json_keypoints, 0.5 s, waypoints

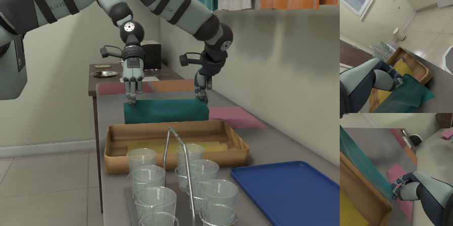R 594 -78 113, 1 -1 -100, 16 99 0, 0, tips 14 48 99, 20 54 104, 4 31 99, -8 36 47. L 397 -43 114, 0 0 -100, 17 99 0, 0, tips 13 -34 104, 15 -45 105, 5 -37 104, -8 -36 47. Base. Camera 245 -889 342, 29 91 -29, 95 -30 0
{"right": {"points": [593.3, -77.1, 233.2, 592.3, -87.6, 113.3, 595.6, -67.9, 113.2], "thumb": [14.2, 47.9, 99.3], "index": [20.0, 53.8, 104.5], "middle": [3.9, 30.7, 99.0], "ring": [-8.3, 36.1, 46.7]}, "left": {"points": [397.4, -42.5, 234.2, 398.7, -33.2, 114.2, 395.4, -52.9, 114.3], "thumb": [13.2, -33.9, 103.5], "index": [14.8, -45.2, 104.5], "middle": [4.8, -36.7, 103.7], "ring": [-8.4, -36.1, 46.7]}, "base": [0.0, 0.0, 0.000]}

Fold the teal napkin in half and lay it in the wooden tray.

{"right": {"points": [587.2, -112.1, 210.9, 586.0, -123.0, 90.9, 589.4, -102.7, 90.8], "thumb": [16.3, 62.2, 90.1], "index": [18.1, 41.8, 100.2], "middle": [3.2, 27.9, 97.1], "ring": [-8.2, 35.4, 47.3]}, "left": {"points": [390.1, -77.9, 212.3, 391.3, -68.7, 92.3, 388.0, -88.4, 92.4], "thumb": [16.6, -60.3, 88.8], "index": [16.8, -32.2, 98.7], "middle": [3.3, -26.1, 95.4], "ring": [-8.3, -35.9, 46.8]}, "base": [0.0, 0.1, 0.000]}
